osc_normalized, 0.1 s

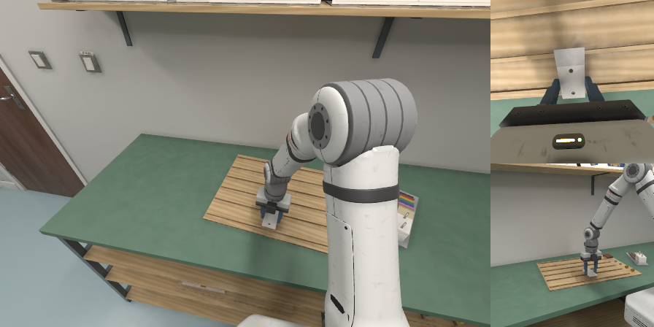R 476 164 50, 0 1 -100, -11 -99 -1, 49. Base. Camera 7 167 698, 75 15 -65, 19 -98 0

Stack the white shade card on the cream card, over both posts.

[0.007, -0.064, 0.110, -0.001, 0.005, -0.025, 0.31, 0.000, 0.000, 0.000]
